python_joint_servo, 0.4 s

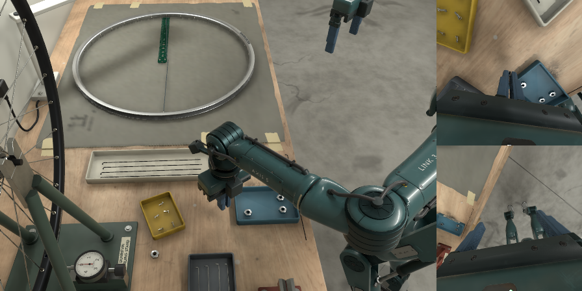R joints 104 3 -82 83 103 -100 82, 411 64 263, 0 0 -100, 0 -100 0, 110. L joints 29 81 -36 88 82 -84 -9, 391 536 47, 0 0 -100, -21 -98 0, 5. Torso joints 439. Camera 52 930 796, 46 -51 -73, -74 -68 0
right.servo_j([1.815, 0.050, -1.426, 1.440, 1.796, -1.753, 1.428])
right.gripper.move(0.110)
left.servo_j([0.510, 1.414, -0.620, 1.537, 1.435, -1.465, -0.158])
left.gripper.move(0.005)
torso.move(0.439)

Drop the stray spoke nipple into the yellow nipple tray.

left.servo_j([0.528, 1.404, -0.614, 1.514, 1.430, -1.489, -0.176])
left.gripper.move(0.000)
